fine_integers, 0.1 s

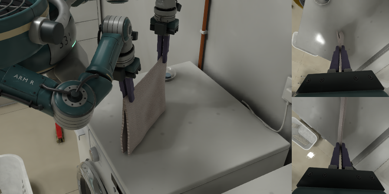R 262 80 206, 3 21 -98, 99 -11 1, 5. L 291 318 206, -1 -5 -100, 99 -12 0, 5. Camera 551 -658 772, -25 77 -58, 95 31 1
26231,7978,20573,-22363,-19976,-2427,542,29090,31764,20630,23234,20697,-541,522

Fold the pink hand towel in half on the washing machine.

25847,8013,20885,-22537,-19707,-2382,571,29169,31774,20968,23450,20441,-609,548
